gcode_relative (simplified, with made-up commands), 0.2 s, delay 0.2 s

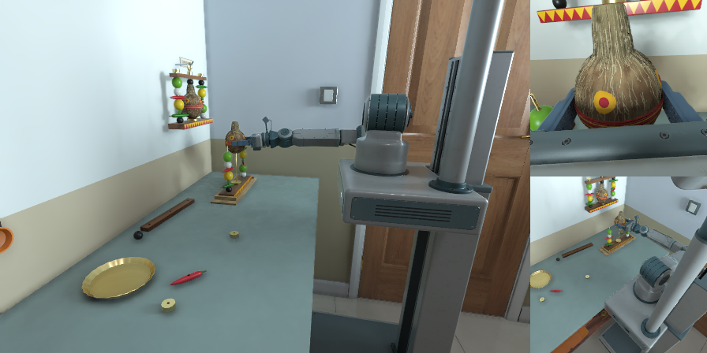R 616 -332 230, 98 17 -9, 17 -99 0, 91. Base. Camera 229 862 434, 20 -94 -28, -98 -21 1

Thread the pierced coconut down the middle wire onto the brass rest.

G91 G1 X0.2 Y0.1 Z-27.5 A0.0 B0.0 C0.0 S80.5
